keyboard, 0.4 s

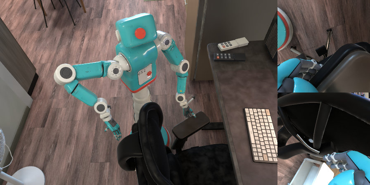R -225 959 480, -31 90 -31, 89 16 -42, 63, tips 10 -8 81, 14 69 82, 3 70 83, -8 70 81, -19 68 68. L 221 1248 708, 59 21 -78, 13 -98 -17, 31, tips 10 -12 82, 14 -53 82, 3 -54 83, -8 -55 80, -18 -62 71. Camera 1936, -8 80 60, 99 10 0

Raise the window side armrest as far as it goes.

L> d1 r6 s1 x18 thumb 5 -26 -25 index -1 20 -10 middle 0 12 -4 ring 0 5 -1 little 0 4 1
